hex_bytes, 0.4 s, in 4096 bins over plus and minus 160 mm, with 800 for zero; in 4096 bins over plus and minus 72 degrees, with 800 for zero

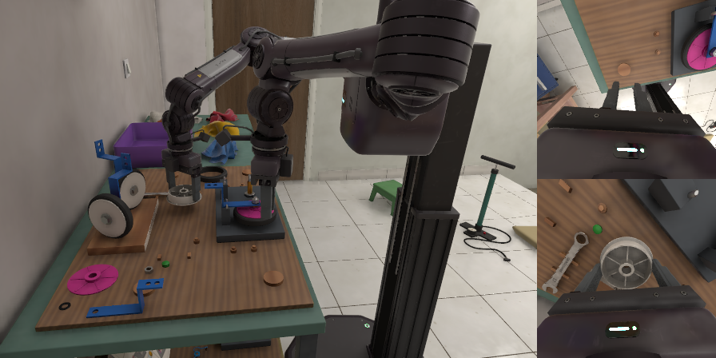R -234 459 950, 0 100 0, 82 0 -57, 88. L 6 347 650, 0 100 0, 17 0 98, 26. Base. Camera 531, 1 40 92, 100 -2 0

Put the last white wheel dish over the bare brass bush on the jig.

A7E9F254A8008008004167FC8027FE800800800C39800800800
